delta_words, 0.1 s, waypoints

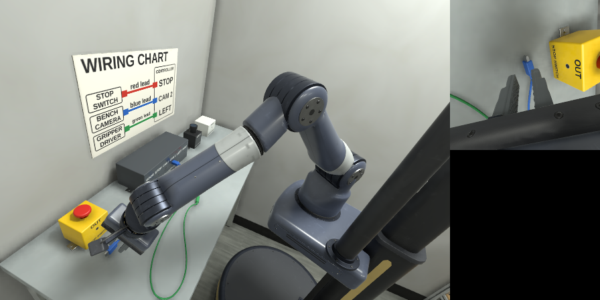R -176 516 307, -43 89 14, -85 -45 27, 21. Base. Camera 576, 10 53 84, 98 -18 0

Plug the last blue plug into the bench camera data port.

R left 9 down 15 away 10 tipaway 0 B500500500
